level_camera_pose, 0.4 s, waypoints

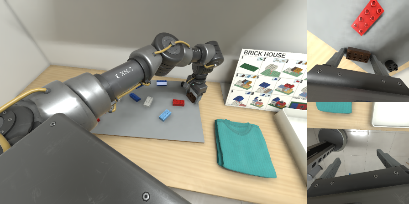R 486 322 -70, 0 100 0, 100 0 10, 110. L 222 575 505, 0 100 0, -40 0 91, 79. Base. Head 32 51. Camera 606, 0 78 63, 100 0 0
R621580232500600500600500510110 L556644376500600500460500591079 B500500500 E500500

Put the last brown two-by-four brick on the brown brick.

L555644376500600500460500591039
